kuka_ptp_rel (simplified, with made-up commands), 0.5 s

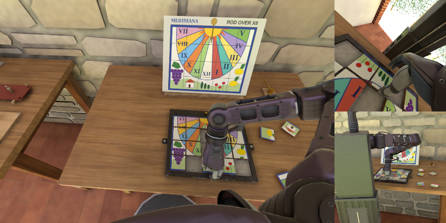R joints 80 61 -118 127 100 -71 -108, 232 -200 886, 2 0 -100, -97 24 -2, 63, tips 12 2 105, 20 77 106, 6 77 105, -9 34 54, -18 33 49. Torso joints 724. Base. Camera 121 -16 1433, 55 -11 -83, -19 -98 0

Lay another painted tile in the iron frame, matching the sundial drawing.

PTP_REL {A1 1.44, A2 6.72, A3 0.42, A4 1.74, A5 1.40, A6 -0.67, A7 -0.14}
GRIP(74.6)
SET_thumb({thumb_x 0.2, thumb_y -5.7, thumb_z 0.1})
SET_index({index_x 0.0, index_y 6.1, index_z 0.0})
SET_middle({middle_x -0.1, middle_y 5.8, middle_z 0.0})
SET_ring({ring_x 0.1, ring_y -1.1, ring_z 2.1})
